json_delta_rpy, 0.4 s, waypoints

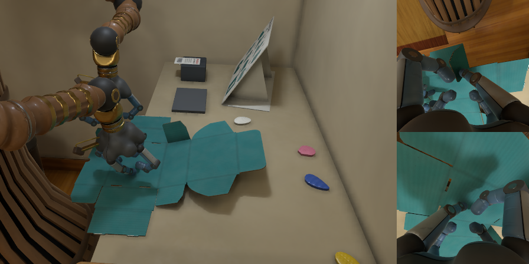R 449 -191 17, 17 18 -97, 38 90 23, 11, tips 0 4 176, 34 0 132, 0 34 132, -34 0 132. L 368 -20 61, 0 -7 -100, -43 90 -7, 15, tips 0 1 179, 34 0 132, 0 -34 132, -34 0 132. Base. Camera 601 -1043 689, 4 85 -53, 100 -2 3

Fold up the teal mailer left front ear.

{"right": {"position": {"x": 0.1, "y": -1.8, "z": -7.7}, "rotation": {"roll": -0.6, "pitch": 0.1, "yaw": -0.1}, "grip": 0.17, "thumb": {"thumb_x": 0.0, "thumb_y": -21.0, "thumb_z": 10.0}, "index": {"index_x": -0.1, "index_y": -0.2, "index_z": -0.4}, "middle": {"middle_x": 0.0, "middle_y": 0.1, "middle_z": -0.1}, "ring": {"ring_x": -0.1, "ring_y": 0.0, "ring_z": -0.1}}, "left": {"position": {"x": -6.9, "y": -37.8, "z": -36.0}, "rotation": {"roll": 2.2, "pitch": 0.2, "yaw": 0.5}, "grip": 0.07, "thumb": {"thumb_x": 0.0, "thumb_y": -0.8, "thumb_z": -0.5}, "index": {"index_x": 0.1, "index_y": -0.2, "index_z": -0.9}, "middle": {"middle_x": 0.0, "middle_y": -0.1, "middle_z": -0.1}, "ring": {"ring_x": -0.3, "ring_y": -0.5, "ring_z": -0.6}}, "base": {"forward": -0.1, "left": -0.2, "turn_left": 0.0}}
